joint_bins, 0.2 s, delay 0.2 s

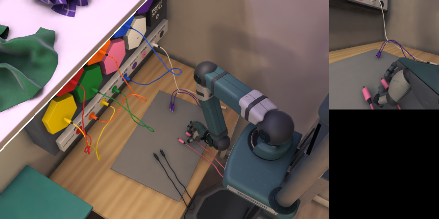R joints 22 93 120 -85 53, 407 -104 19, 57 29 -77, 47 -89 2, 18, tips 17 23 106, 17 68 108, 6 43 74. Torso joints 836. Base. Camera 95 682 1493, 27 -48 -83, -86 -51 1

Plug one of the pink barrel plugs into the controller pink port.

128 130 126 128 128 33 128 130 128 128 128 129 128 128 128 128 128 128 128
